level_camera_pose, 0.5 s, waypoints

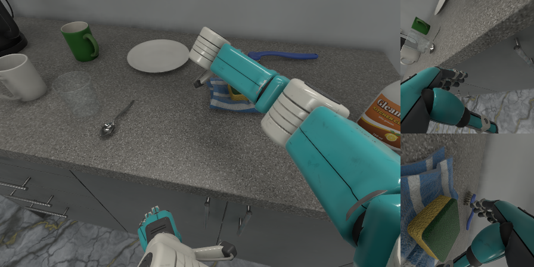R 99 311 443, 64 76 2, -2 -1 100, 63, tips 10 -15 77, 14 77 78, 3 77 79, -8 77 77, -18 74 64. L -49 369 89, 0 100 0, 41 0 -91, 63, tips 10 8 81, 14 -69 82, 3 -70 83, -8 -70 80, -19 -69 68. Camera 1285, 0 77 64, 100 0 0
R525578361564576502498499600063t500500500i500500500m500500500r500500500l500500500 L488592272500600500541500409063t500500500i500500500m500500500r500500500l500500500

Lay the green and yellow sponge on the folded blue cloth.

R519563351564576502498499600063m500501500
